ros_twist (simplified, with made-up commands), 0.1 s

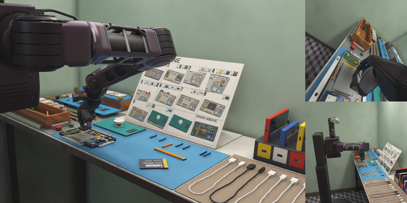R 391 133 25, -2 -9 -100, 23 97 -9, 0, tips 15 30 90, 16 48 91, 5 37 54, -9 35 48, -18 35 44. Base. Camera -247 -711 387, 74 63 -24, 65 -76 3

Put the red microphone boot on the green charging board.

twist: {linear: {x: -0.030, y: 0.145, z: -0.013}, angular: {x: 0.18, y: -0.05, z: 0.44}}
gripper: {position: 0.000}
thumb: {thumb_x: 0.000, thumb_y: 0.000, thumb_z: 0.000}
index: {index_x: 0.000, index_y: 0.000, index_z: 0.000}
middle: {middle_x: 0.000, middle_y: 0.000, middle_z: 0.000}
ring: {ring_x: 0.000, ring_y: 0.000, ring_z: 0.000}
little: {little_x: 0.000, little_y: 0.000, little_z: 0.000}
cmd_vel: {linear: {x: 0.000, y: 0.000}, angular: {z: 0.00}}
